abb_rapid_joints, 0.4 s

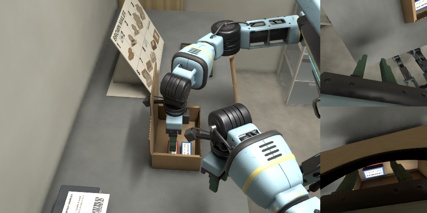R joints 110 1 -87 66 82 -90 65, 552 35 71, 0 -1 -100, 0 -100 1, 81. L joints 118 60 -81 120 96 -98 25, 432 274 174, 0 -1 -100, -58 -81 1, 34. Torso joints 398. Base. Camera 544 815 901, 5 -74 -67, -100 -7 1
T_ROB_R: MoveAbsJ [109.6,1.2,-87.1,66.5,81.5,-89.9,65.1], vmax, fine, tool0;
T_ROB_R: g_MoveTo 80.9;
T_ROB_L: MoveAbsJ [118.1,60.0,-81.2,120.1,95.5,-97.6,25.1], vmax, fine, tool0;
T_ROB_L: g_MoveTo 33.6;
Set_torso [398.5];
Set_base [0.0,0.0,0.0];

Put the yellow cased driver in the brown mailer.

T_ROB_R: MoveAbsJ [111.9,19.2,-83.3,89.7,83.8,-94.5,66.5], vmax, fine, tool0;
T_ROB_L: MoveAbsJ [118.1,60.0,-81.1,120.2,95.5,-97.6,25.1], vmax, fine, tool0;
Set_base [-0.1,0.0,0.0];
